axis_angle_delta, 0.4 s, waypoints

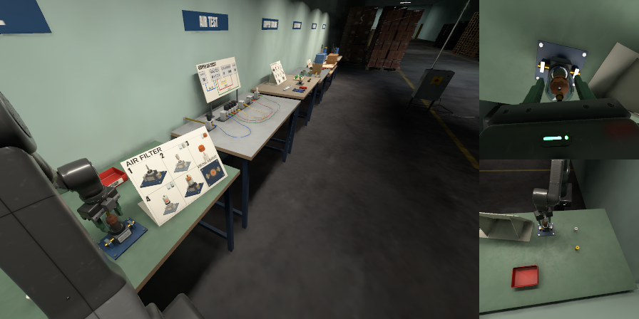R 505 -93 108, -1 0 -100, 46 -89 0, 60. Base. Camera -113 -68 677, 51 -63 -58, -77 -63 0

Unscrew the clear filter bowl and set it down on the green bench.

position: 0.0 -0.1 -0.1; rotation: 0.21 -0.60 0.77 0.2; gripper: 3.7
base: 0.0 0.0 0.0
